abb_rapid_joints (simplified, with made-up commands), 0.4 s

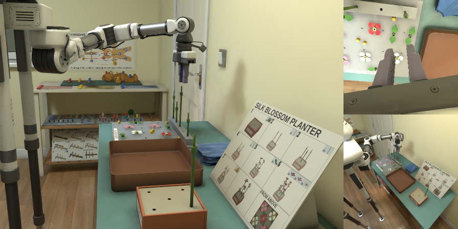R joints -62 102 82 95 77 96 126, 748 120 284, 0 0 -100, 33 -94 0, 20. Torso joints 678. Base. Camera 434 -1248 466, 19 95 -23, 98 -19 2
MoveAbsJ [-62.3,102.2,82.2,95.4,77.2,96.5,125.9], v10, fine, tool0;
g_MoveTo 19.6;
Set_torso [677.7];
Set_base [0.0,0.0,0.0];

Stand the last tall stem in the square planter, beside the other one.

MoveAbsJ [-65.8,100.4,84.1,85.2,80.7,96.5,139.2], v300, fine, tool0;
Set_base [-0.1,0.0,0.0];
